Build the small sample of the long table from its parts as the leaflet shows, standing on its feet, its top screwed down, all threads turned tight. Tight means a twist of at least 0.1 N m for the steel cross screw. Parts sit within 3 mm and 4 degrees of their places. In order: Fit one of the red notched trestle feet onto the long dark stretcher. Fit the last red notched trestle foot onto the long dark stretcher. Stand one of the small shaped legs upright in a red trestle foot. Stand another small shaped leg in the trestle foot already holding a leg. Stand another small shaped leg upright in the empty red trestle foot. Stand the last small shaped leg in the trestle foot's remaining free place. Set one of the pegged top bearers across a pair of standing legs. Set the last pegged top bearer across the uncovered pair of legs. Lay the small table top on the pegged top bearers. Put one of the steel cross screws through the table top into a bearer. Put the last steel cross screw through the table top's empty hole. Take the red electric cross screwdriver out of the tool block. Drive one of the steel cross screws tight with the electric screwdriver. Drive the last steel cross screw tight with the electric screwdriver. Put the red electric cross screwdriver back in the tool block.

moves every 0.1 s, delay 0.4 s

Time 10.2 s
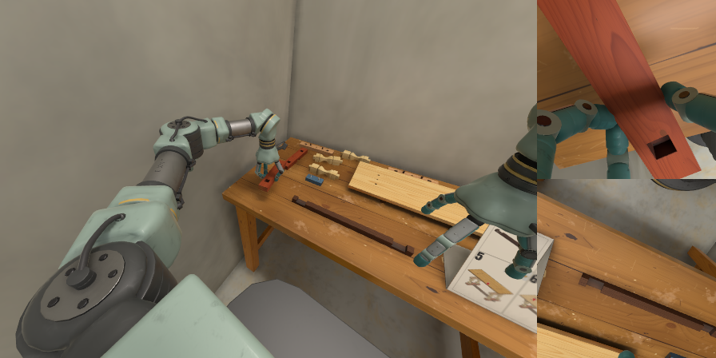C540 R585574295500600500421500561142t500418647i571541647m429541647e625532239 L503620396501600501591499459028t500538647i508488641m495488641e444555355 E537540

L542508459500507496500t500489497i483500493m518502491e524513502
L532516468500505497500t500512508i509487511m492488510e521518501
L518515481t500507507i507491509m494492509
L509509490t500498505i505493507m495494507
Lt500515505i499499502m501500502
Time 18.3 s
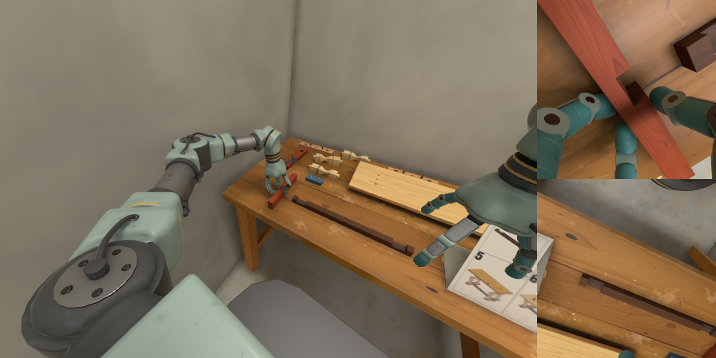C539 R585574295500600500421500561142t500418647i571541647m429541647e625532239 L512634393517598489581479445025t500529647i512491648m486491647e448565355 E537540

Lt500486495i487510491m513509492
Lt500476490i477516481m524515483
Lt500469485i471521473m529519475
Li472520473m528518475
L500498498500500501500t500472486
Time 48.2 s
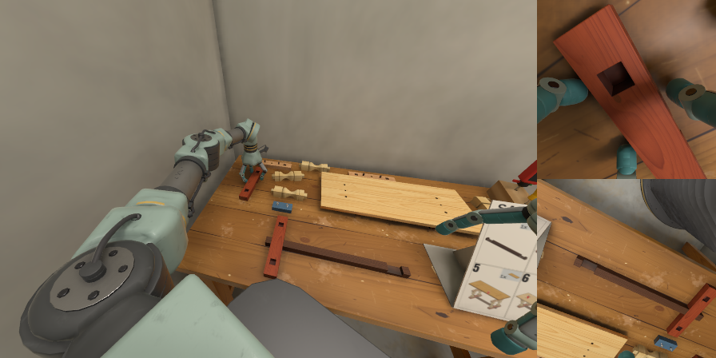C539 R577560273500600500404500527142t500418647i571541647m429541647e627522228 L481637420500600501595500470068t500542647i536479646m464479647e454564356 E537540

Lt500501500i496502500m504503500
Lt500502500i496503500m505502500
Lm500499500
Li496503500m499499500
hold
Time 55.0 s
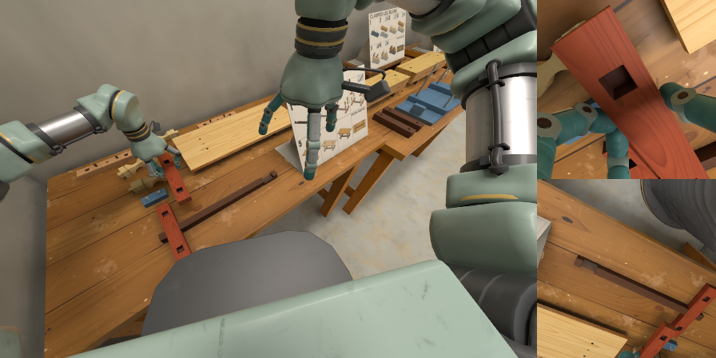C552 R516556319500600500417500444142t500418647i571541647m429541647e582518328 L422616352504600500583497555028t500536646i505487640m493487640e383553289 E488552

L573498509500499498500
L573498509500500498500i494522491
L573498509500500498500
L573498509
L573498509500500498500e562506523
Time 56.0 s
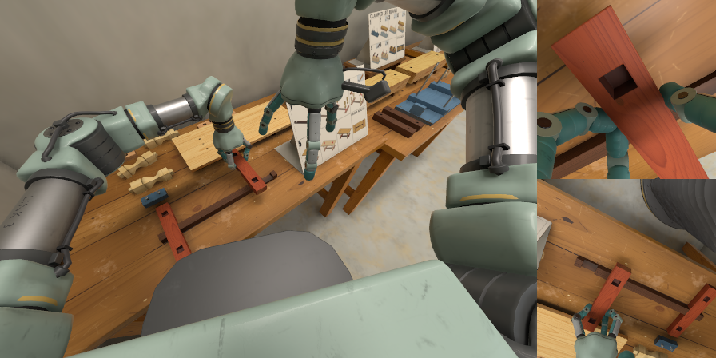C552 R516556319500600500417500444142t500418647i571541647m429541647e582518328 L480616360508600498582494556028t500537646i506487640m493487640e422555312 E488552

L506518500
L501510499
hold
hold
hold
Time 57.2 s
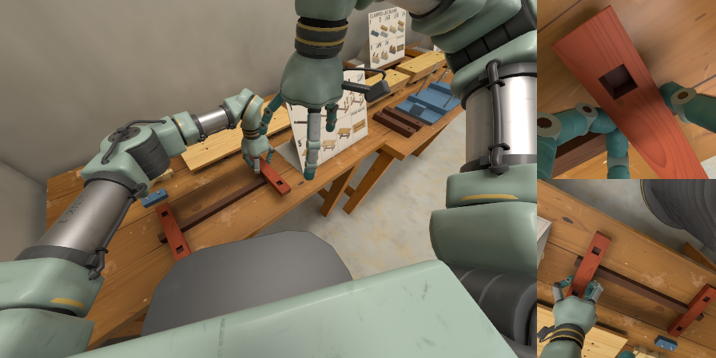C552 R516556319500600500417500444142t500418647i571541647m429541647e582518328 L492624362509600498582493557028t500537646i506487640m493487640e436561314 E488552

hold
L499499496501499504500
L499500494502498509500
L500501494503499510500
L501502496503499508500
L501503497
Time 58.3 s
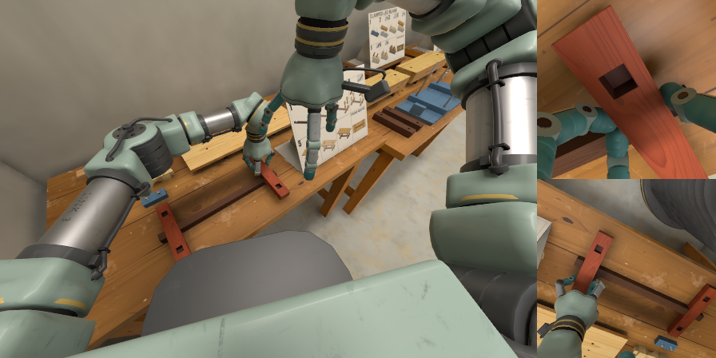C552 R516556319500600500417500444142t500418647i571541647m429541647e582518328 L491626361499600502581500558028t500537646i506487640m493487640e438560314 E488552

L498499501i496523491m509518490
L498500500
L499504499498500498500
L499507499496500497500
L499506499495500497500
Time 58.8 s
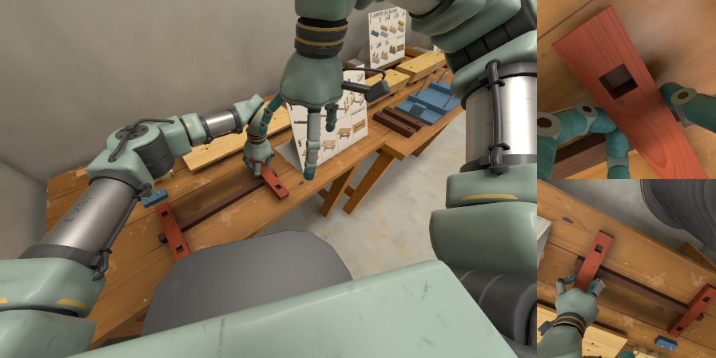C552 R516556319500600500417500444142t500418647i571541647m429541647e582518328 L490627362498600502581501558028t500537646i506487640m493487640e439560314 E488552

L499504499i488516489m510515490
L501501500498500498500
L502500500
hold
L502500499
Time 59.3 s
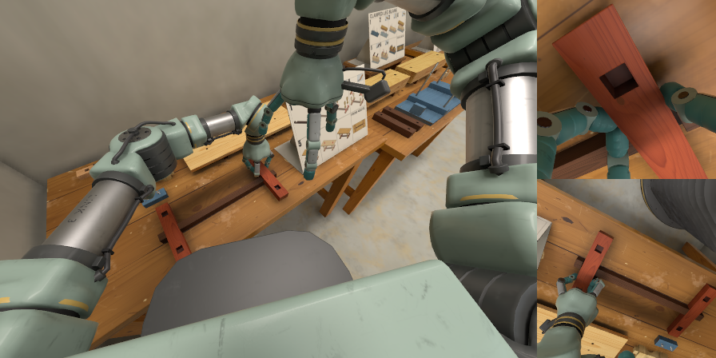C552 R516556319500600500417500444142t500418647i571541647m429541647e582518328 L490629362501600498581501558028t500537647i506487640m493487640e440562314 E488552

L500501499501500499500
L499503498501500497500
L498504497502500495500
L498505497502500494500
hold
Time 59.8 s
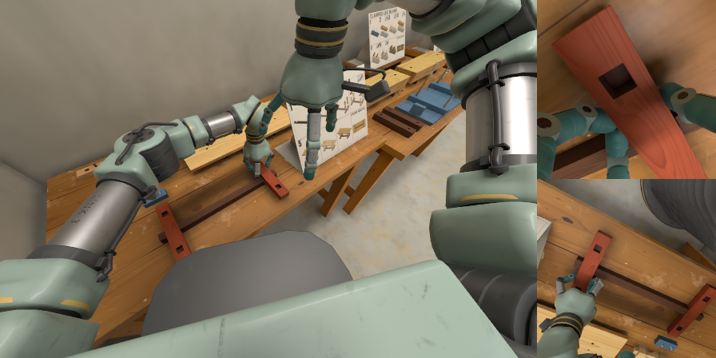C552 R516556319500600500417500444142t500418647i571541647m429541647e582518328 L491630363502600497582500558028t500536646i506487640m493487640e441563314 E488552

L498502498501500498500
hold
L499501498
hold
hold
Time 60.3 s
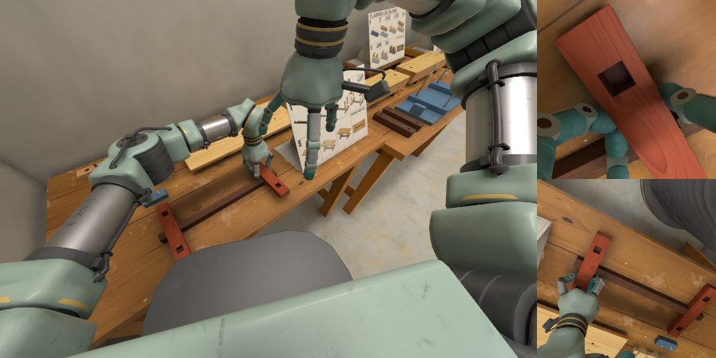C552 R516556319500600500417500444142t500418647i571541647m429541647e582518328 L491631362508600499581494558028t500536646i505486640m493487640e436565313 E488552

L499498498
L499494498501500501500
L499489497503500502500
L499485497505500504500
L499483497506500505500
L500483497506500505500i490518489
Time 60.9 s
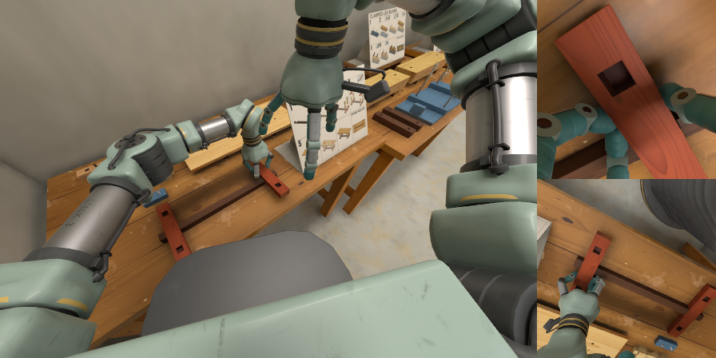C552 R516556319500600500417500444142t500418647i571541647m429541647e582518328 L491631362509600499581493558028t500536646i505486640m493486640e436565313 E488552

L500487498505500504500
L500490498504500502500
hold
hold
hold
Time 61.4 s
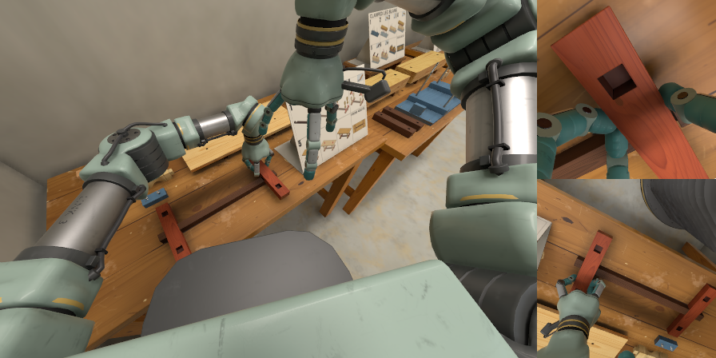C552 R516556319500600500417500444142t500418647i571541647m429541647e582518328 L491626362503600506582494557028t500536646i505486640m493487640e435561314 E488552

hold
L500499498497500501500
L500499498494500502500
L500499498494500502500
hold
L499498499498500500500
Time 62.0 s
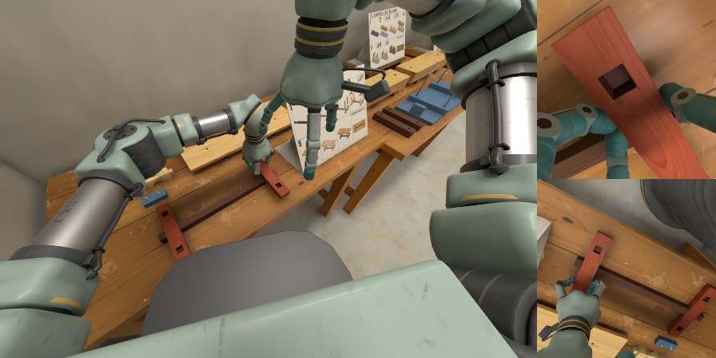C552 R516556319500600500417500444142t500418647i571541647m429541647e582518328 L491625362502600509582494557028t500536646i505486640m493487640e434560314 E488552

hold
hold
hold
L500499498501500501500
L500501498501500502500
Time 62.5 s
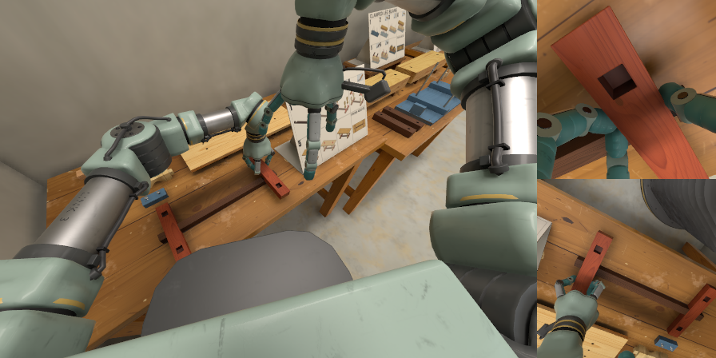C552 R516556319500600500417500444142t500418647i571541647m429541647e582518328 L491625361500600502582499558028t500536646i505486640m493487640e437559314 E488552

L500503498501500503500
L499504498
L499503498
L499502499
L498500500i490519489m510517490
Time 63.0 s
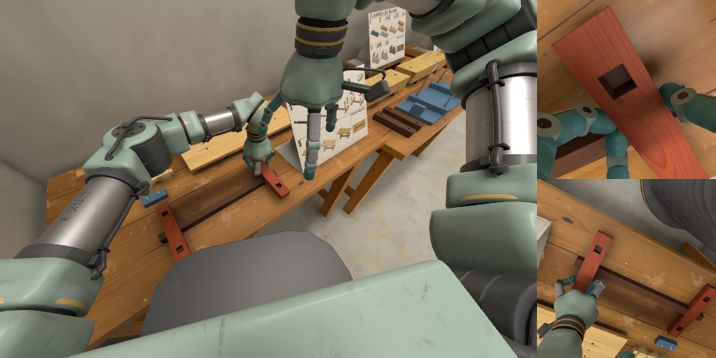C552 R516556319500600500417500444142t500418647i571541647m429541647e582518328 L491626361497600503582500558028t500536646i505486640m493487640e438559314 E488552

L497499501
hold
L498500500500500499500
L499504499498500498500
L499507499496500496500
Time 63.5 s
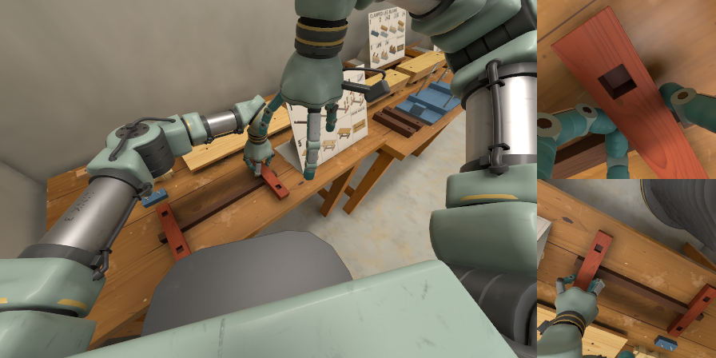C552 R516556319500600500417500444142t500418647i571541647m429541647e582518328 L491627362497600503582501558028t500536646i505487640m493487640e439560314 E488552

L499507499496500496500
L499504499497500497500
L501501500
L502499501
L503499501
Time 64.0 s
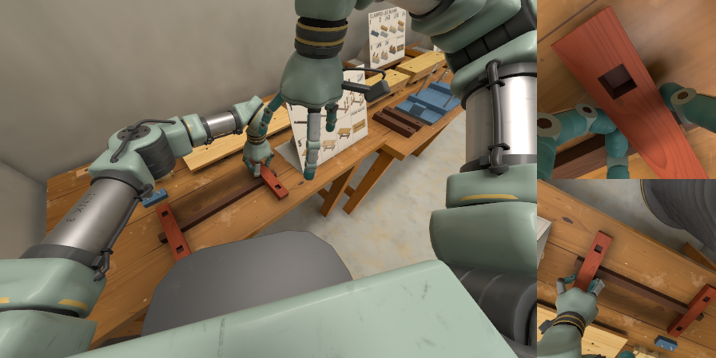C552 R516556319500600500417500444142t500418647i571541647m429541647e582518328 L490629362500600500582500558028t500536646i505487640m493487640e439561314 E488552

hold
L500501499501500498500
L498502498501500496500
L497503497502500495500
L498503497502500494500
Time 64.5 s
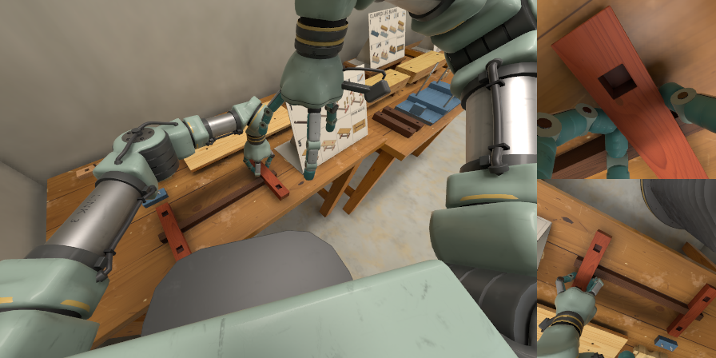C552 R516556319500600500417500444142t500418647i571541647m429541647e582518328 L491630363501600499582500558028t500536646i505486640m493487640e441562314 E488552

L498502497i491520489
hold
hold
hold
hold
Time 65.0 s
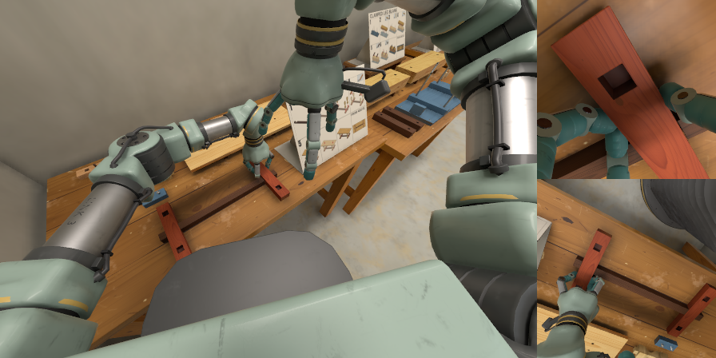C552 R516556319500600500417500444142t500418647i571541647m429541647e582518328 L491632362507600501582494558028t500536646i505487640m493487640e436565313 E488552

hold
L499500498
L499501498
L499502498
L499503499t500477492i491513492m510510493
Lt500492498i497505498m503505498
Lt500501500i501500500m499500500
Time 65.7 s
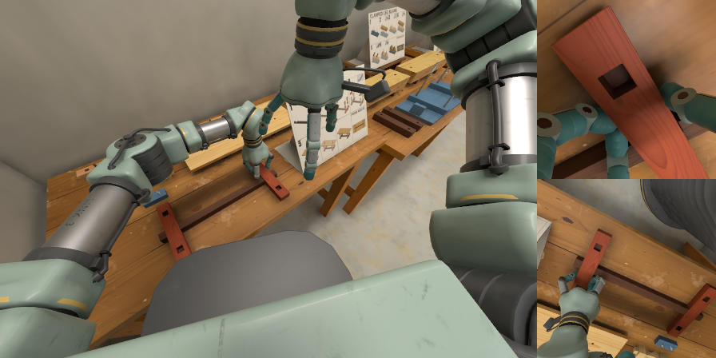C552 R516556319500600500417500444142t500418647i571541647m429541647e582518328 L491632362507600501581493558028t500536646i505487640m493487640e436565313 E488552

Lt500502500i502499500m498499500
hold
hold
L499501498
L499496498
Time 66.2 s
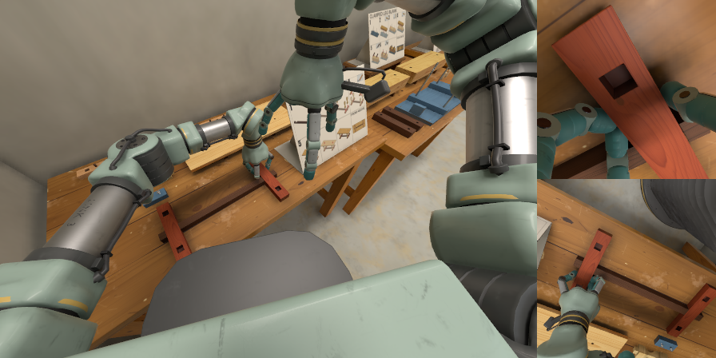C552 R516556319500600500417500444142t500418647i571541647m429541647e582518328 L491633363507600500581494558032t500539647i507485640m492486640e436566313 E488552

L499490498t500504500i505498501m493496502
L500481498t500506500i517494505m480492506
L500472498i520496505m478495506e499488502
L500471498t500501500i518497504
L499475498t500496500i511499502m492500502
L499484499t500494500i506500501m496501501
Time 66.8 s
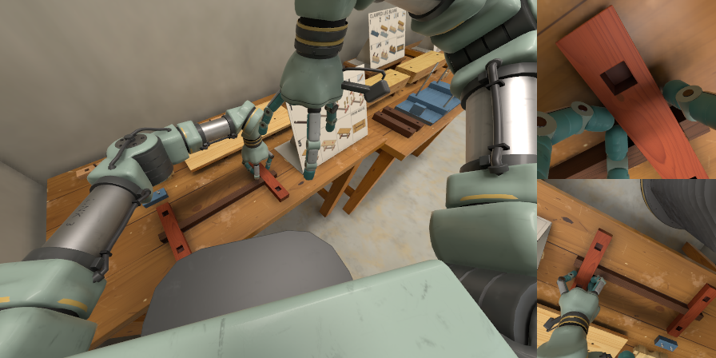C552 R516556319500600500417500444142t500418647i571541647m429541647e582518328 L491631362507600501582494558042t500543647i513483642m485483642e436564313 E488552

L499490499t500494500i503500501
Li502500501
hold
Li501500500
hold
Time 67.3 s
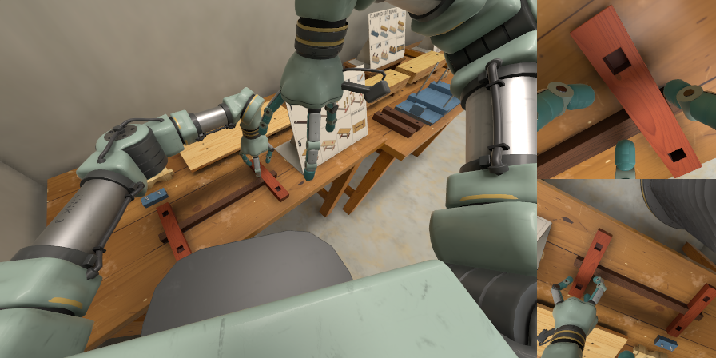C552 R516556319500600500417500444142t500418647i571541647m429541647e582518328 L491622362507600501582493558060t500539647i531481646m468481646e435560314 E488552

L499493499t500495500i495503500m504502500
L499481499i496503500
L493470498501497500500t500495500i496503500m504502500
L482462497501493500500t500494499i492505498m508505498
L465467495502487500500t500499500i499501500m501500500
L446478494502480500500m499500500
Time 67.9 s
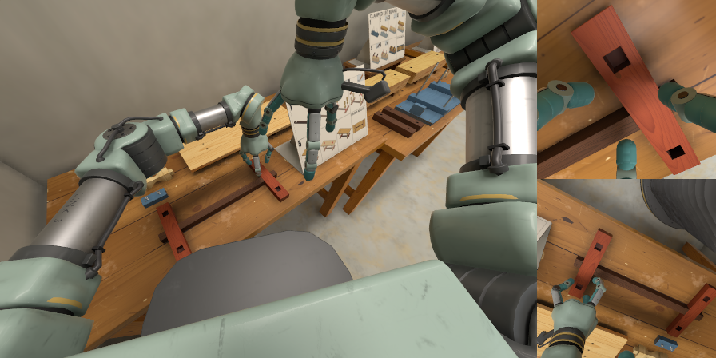C552 R516556319500600500417500444142t500418647i571541647m429541647e582518328 L491620362507600501582493558053t500534647i530483647m470483646e435559314 E488552

L432490494503474500500
L425496494503471500500
L423499493503470500500e440509475
L423499492503470500500
L422500492503470500500
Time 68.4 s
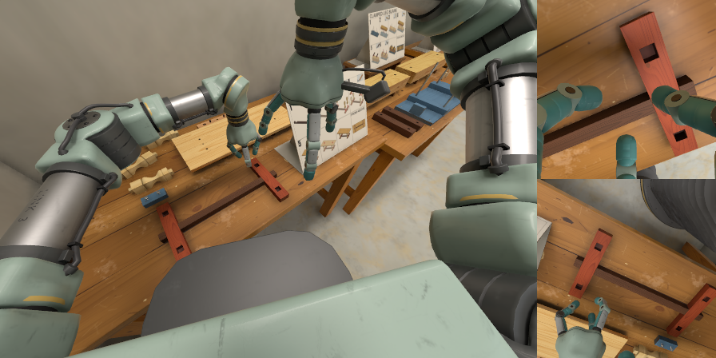C552 R516556319500600500417500444142t500418647i571541647m429541647e582518328 L476610361507600505569492572047t500531647i527485647m473484646e420552311 E488552

L422500493503470500500
L422500493503470499500
L423500493504471498500
L423500493504471498500
L423500493505471498500
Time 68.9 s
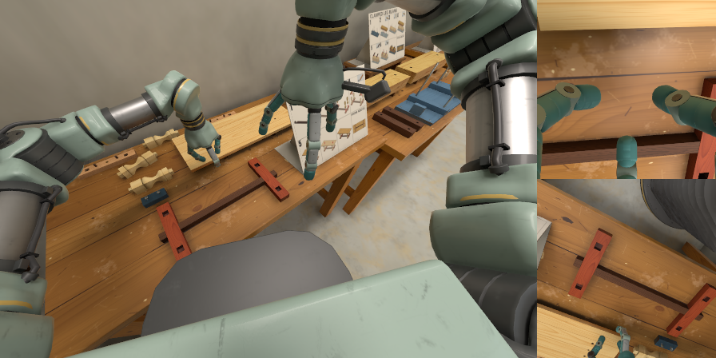C552 R516556319500600500417500444142t500418647i571541647m429541647e582518328 L446610359503599512533488593048t500532647i528485647m472484646e396555300 E488552

L423499494505470497500
L423499493505470497500
L426500493505472497500
L432499493504474498500
L444499495504479498500
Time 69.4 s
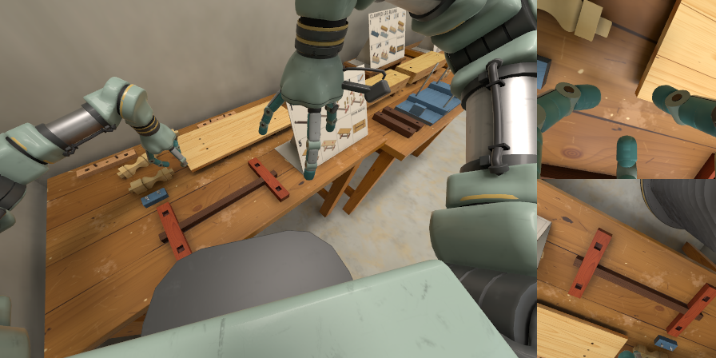C552 R516556319500600500417500444142t500418647i571541647m429541647e582518328 L411610357500598519488481597048t500532647i528485647m472484646e379557285 E488552

L459499496503484499500
L475499497502490499500
L488499498
hold
hold
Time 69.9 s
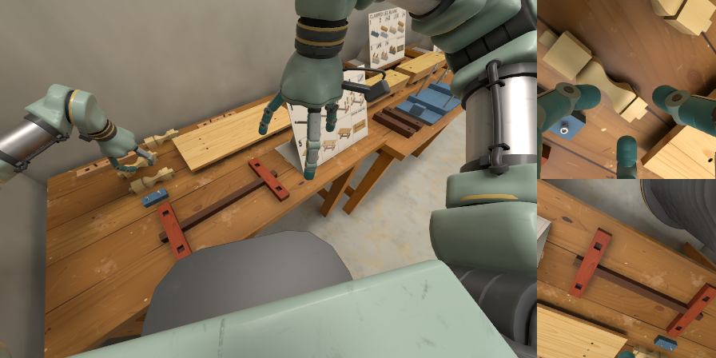C552 R516556319500600500417500444142t500418647i571541647m429541647e583518328 L387611356497597524458477588048t500532647i528485647m472484646e371559274 E488552

hold
hold
hold
L502498499
L503498499
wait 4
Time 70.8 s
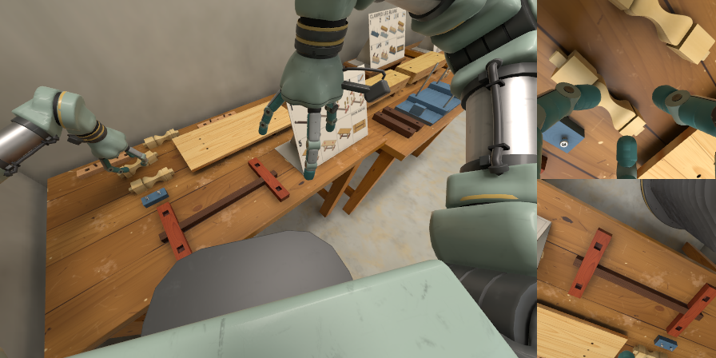C552 R516556319500600500417500444142t500418647i571541647m429541647e583518328 L385611356497597524456477587048t500532647i528485647m472484646e370559273 E488552

B500502493
B501505479
B501508462
B502510449
B502512439
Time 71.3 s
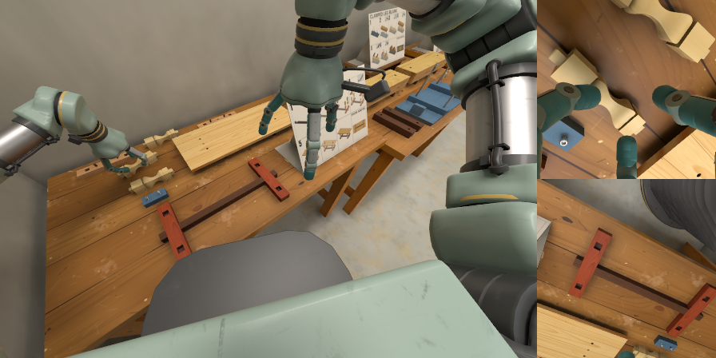C552 R516556319500600500417500444142t500418647i571541647m429541647e582518329 L386611356496597524456477587048t500532647i528485647m472484646e370559272 E488552

B503514432
B503515430
B503514432
B502512439
B502510449
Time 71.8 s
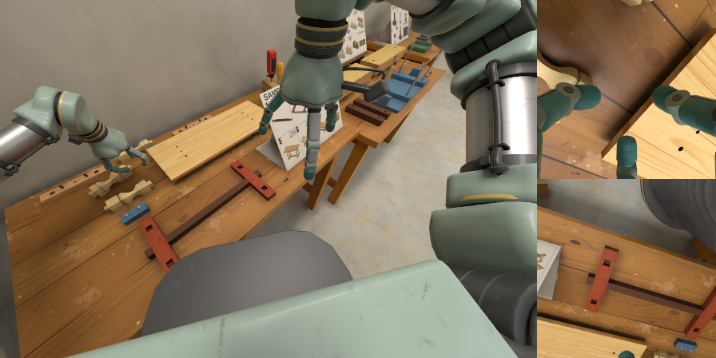C552 R516556319500600500417500444142t500418647i571541647m429541647e580518331 L386611356497597524456477587048t500532647i528485647m472484646e370559269 E488552

B501508462
B500505478
hold
hold
hold
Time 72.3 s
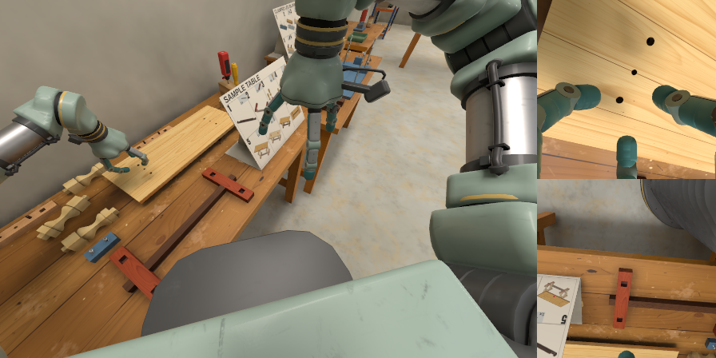C552 R516556319500600500417500444142t500418647i571541647m429541647e582518329 L386611355496597524456477587048t500532647i528485647m472484646e370559272 E488552

hold
E501499
E515495
E541487
E576477
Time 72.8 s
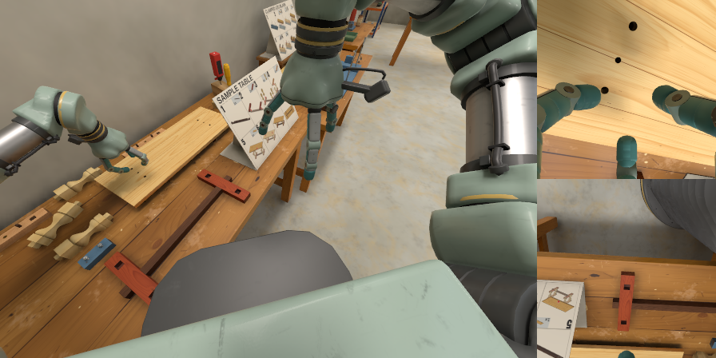C552 R516556319500600500417500444142t500418647i571541647m429541647e582518328 L386611356496597524456477587048t500532647i528485647m472484646e370559273 E488552

E608467
E630460
E639457
E634459
E615465
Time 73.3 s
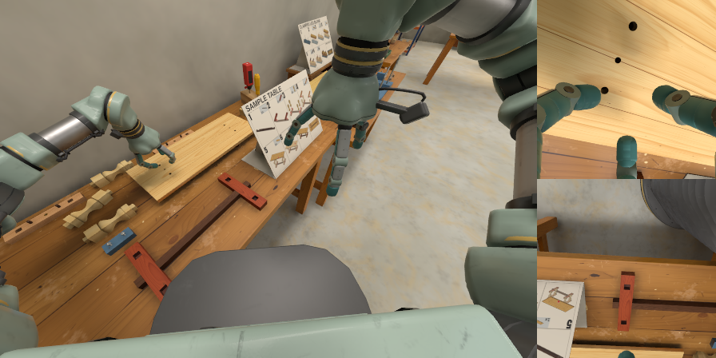C546 R544558308500600500404500474142t500418647i571541647m429541647e609520295 L432613385505597524486477596048t500532647i528485647m472484646e391561312 E506546

E583475
hold
hold
hold
hold
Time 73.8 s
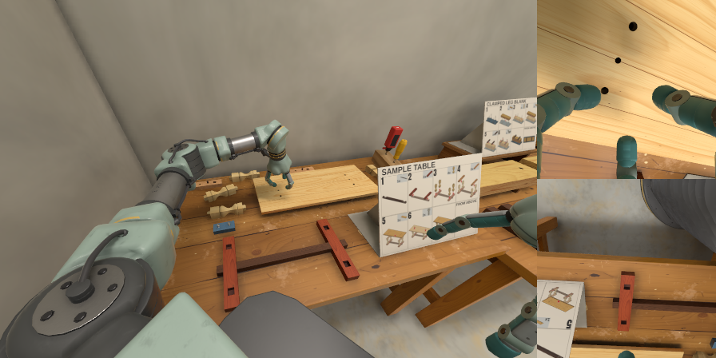C535 R581562266500600500406500535142t500418647i571541647m429541647e626524217 L535617394518597517545477586048t500532647i528485647m472484646e458565358 E542535

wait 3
L496499502500499500500
L492499507500497499500
L484501517500493498500
L477502527500489497500
L468504537499485496500
